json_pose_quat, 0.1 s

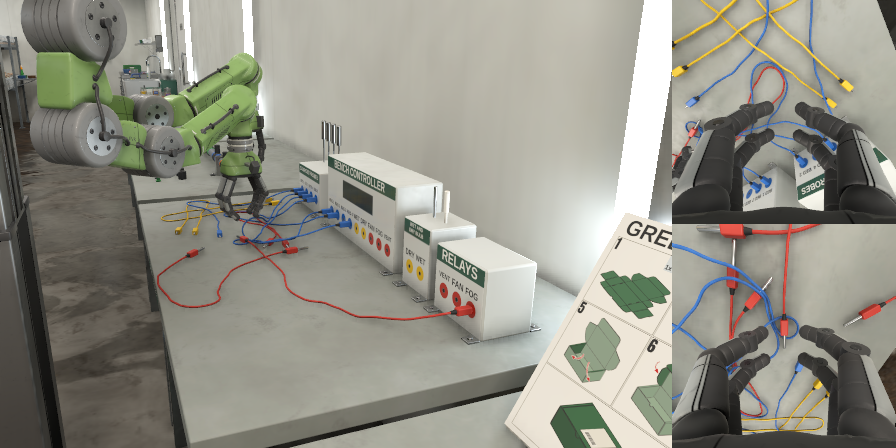R 393 120 78, 0 0 -100, -98 -21 0, 34, tips 18 -25 147, 18 25 146, -18 25 147, -18 -25 146. L 468 373 146, 0 0 -100, 67 74 0, 23, tips 18 19 147, 18 -19 147, -18 -19 147, -18 19 146. Base. Camera 117 -1219 454, 34 89 -29, 93 -36 0
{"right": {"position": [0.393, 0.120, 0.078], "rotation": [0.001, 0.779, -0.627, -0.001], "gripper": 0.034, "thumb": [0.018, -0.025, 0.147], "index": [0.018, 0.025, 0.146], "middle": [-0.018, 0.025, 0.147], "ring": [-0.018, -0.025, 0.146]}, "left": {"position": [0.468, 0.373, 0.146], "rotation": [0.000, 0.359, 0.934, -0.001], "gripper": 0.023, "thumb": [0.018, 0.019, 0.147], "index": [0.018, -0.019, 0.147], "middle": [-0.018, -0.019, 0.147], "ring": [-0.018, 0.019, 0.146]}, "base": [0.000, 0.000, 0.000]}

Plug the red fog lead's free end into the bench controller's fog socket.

{"right": {"position": [0.395, 0.105, 0.054], "rotation": [0.002, 0.777, -0.630, -0.001], "gripper": 0.023, "thumb": [0.018, -0.019, 0.147], "index": [0.018, 0.020, 0.146], "middle": [-0.018, 0.019, 0.147], "ring": [-0.018, -0.020, 0.146]}, "left": {"thumb": [0.018, 0.020, 0.147], "index": [0.018, -0.019, 0.146]}}
